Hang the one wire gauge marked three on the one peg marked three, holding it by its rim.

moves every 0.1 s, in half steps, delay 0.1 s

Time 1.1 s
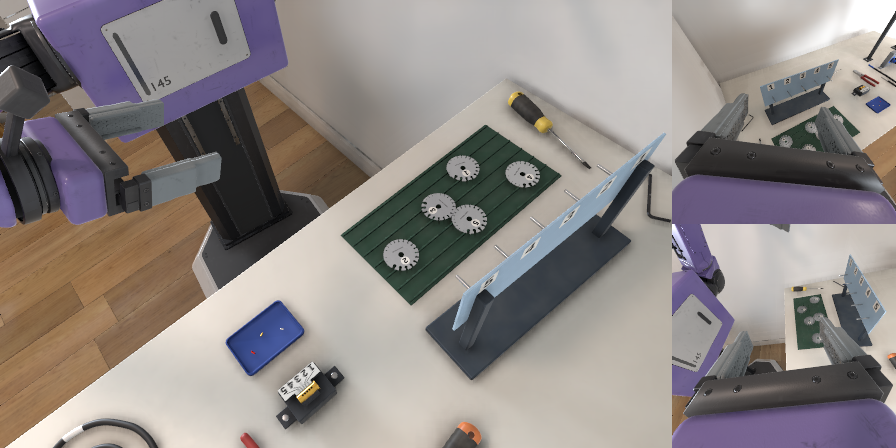C557 R456584332565542563568503427094e344582325 L566584405517541411402519490094e483537422

hold
R503504500
R508516499498502506500
R520538498495504512500e518504491
R535568496492506522500e530510486
R551598496488508529500e551520477
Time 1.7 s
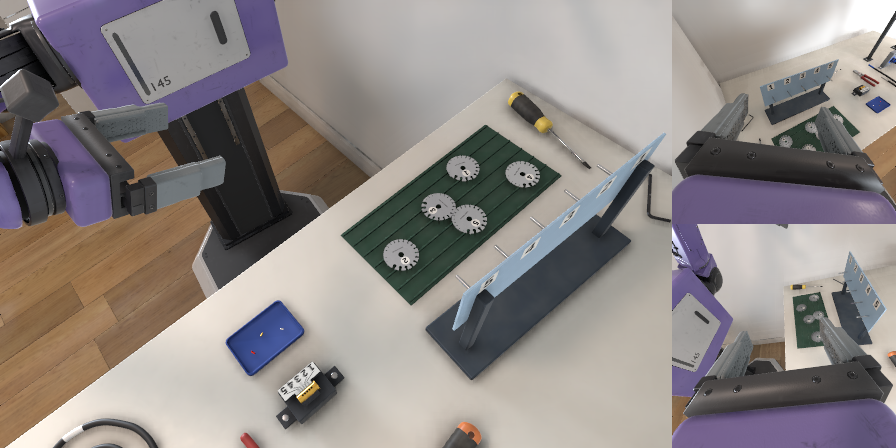C557 R457585332565543562568503427094e345582324 L566584405517541411402519490094e483537422

R565624494485512534500e563526475
R578644497479516537500e576536472
R587658502475518536500e588548472
R596666510473520532500e596558476
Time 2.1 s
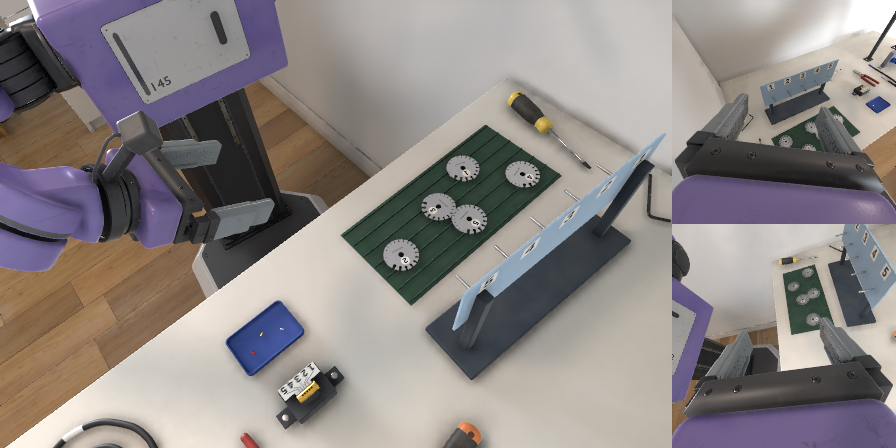C557 R467604331559560554562509422094e354586321 L566584405517541411402519490094e483537422

R604666519472522527500e605576481
R614658533473524517500e606588489
R619642548475526508500e609598500 Le498498499
R623624564478526498500e606606513
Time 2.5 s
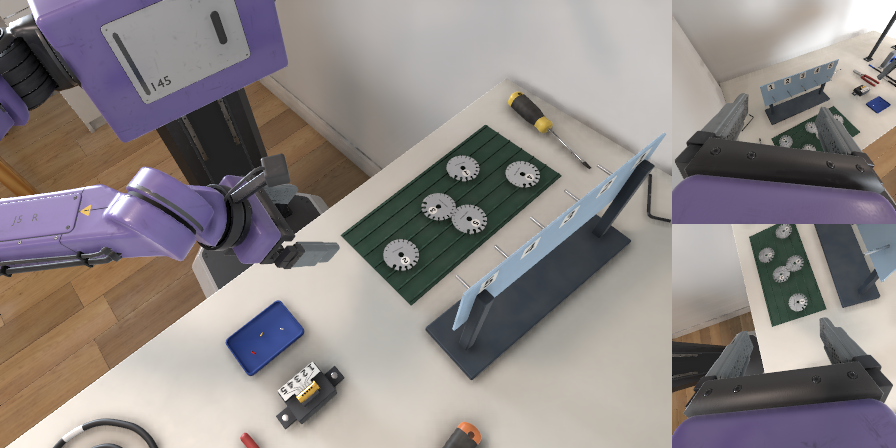C557 R483631334552576538552507415094e371597317 L566584405517541411402519490094e483537421

R625598579485526487500e599610525
R621574589490526478500e591612537
R616548595496526471500e579608546
R605526596501526467500e571600552
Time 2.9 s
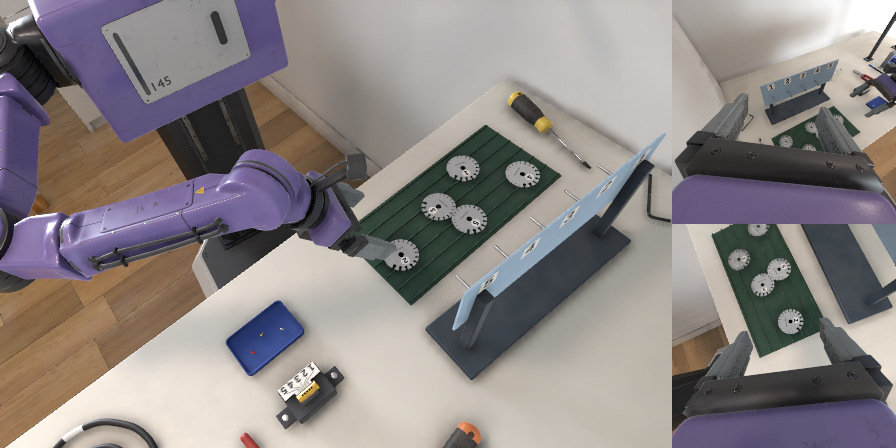C557 R504650345559578523539497408094e388615320 L566584405517541411402519490094e483537421

R593508591507524467500e560592556
R578494581510522469500e550578555
R561486567510518472500e540564549
R546484551509514476500e529548540
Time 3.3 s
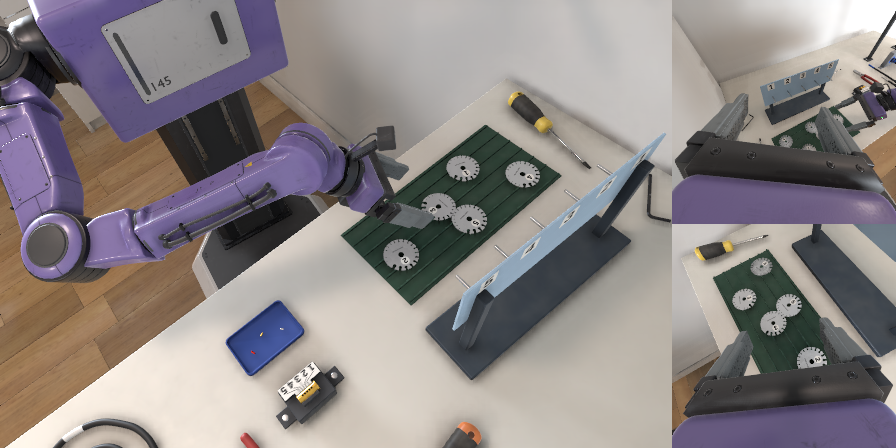C557 R520653361574566515526494404094e399630329 L566584405517541411402519490094e483537421

R531486534507510482500e520534530
R517490520e510520519
hold
hold
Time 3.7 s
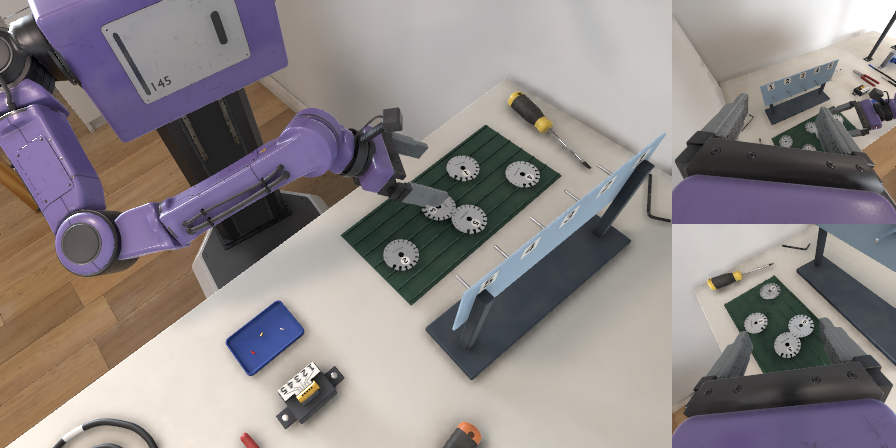C557 R526651367581557513519496402094e403636335 L566584405517541411402519490094e483537422

hold
R504506501500500500473
R509514502
R516530503
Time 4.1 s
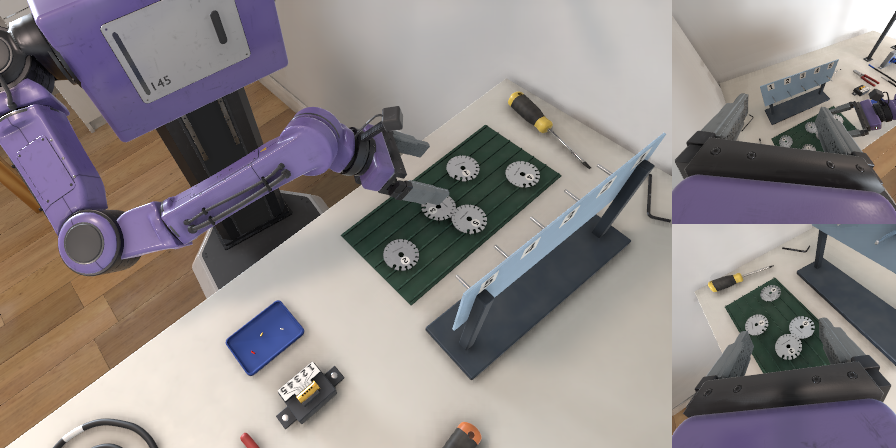C557 R526651368582556513518496402076e403637335 L566584405517541411402519490094e483537421

R522544505
R526562506
R526574506
R520576504
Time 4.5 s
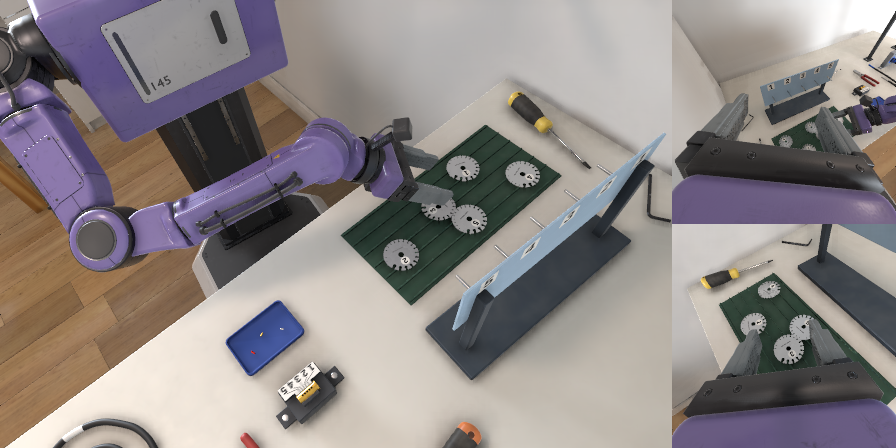C557 R530659369581557513518496402067e405639338 L566584405517541411402519490094e483537421

R514572502
R507560501
R503548500
R502534501
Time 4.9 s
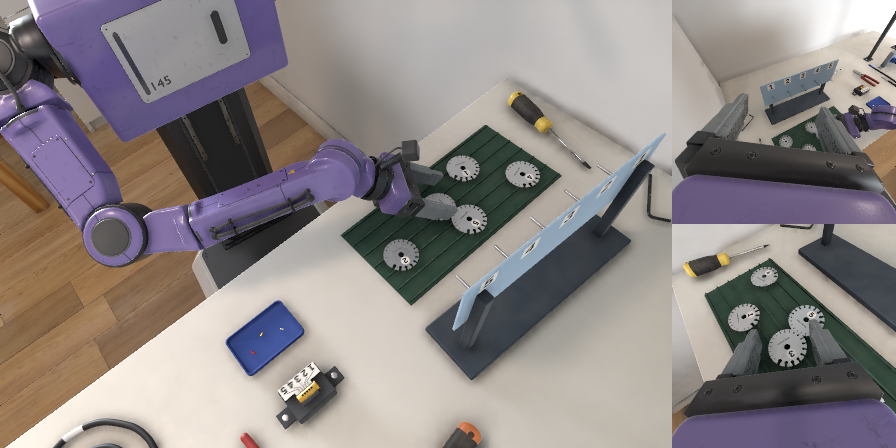C557 R533670369582556513518496402067e406643342 L566584405517541411402519490094e483537421

R500524503
R500514500
Re498510506
hold
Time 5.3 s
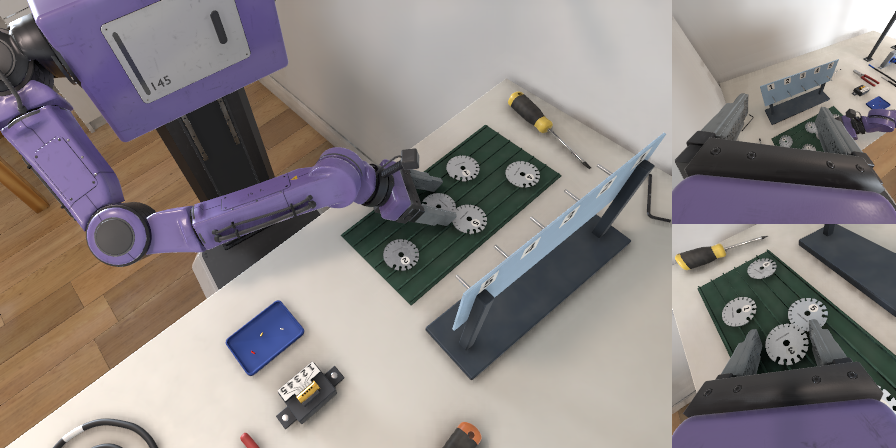C557 R533674370582556513518496402067e406645343 L566584405517541411402519490094e483537421

R500500500500500500460
R500498500500500500460
R500498500500500500490
R500498500500500500490
R500500500500500500490
hold
